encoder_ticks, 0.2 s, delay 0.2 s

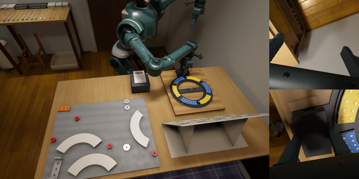R joints 80 38 -81 106 -97 94 32, 439 -135 48, 0 0 -100, 58 -82 0, 52. L joints 125 40 -97 106 -60 98 -113, 388 151 266, 0 0 -100, 0 100 0, 110. Torso joints 263. Base. Camera 480 -1032 792, -28 59 -76, 90 44 1
2955,2477,1122,3251,940,3122,2412,52,3473,2507,949,3255,1369,3166,757,110,263,0,0,2048

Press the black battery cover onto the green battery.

2955,2477,1122,3251,940,3122,2412,63,3473,2507,948,3256,1369,3166,757,110,264,0,0,2048
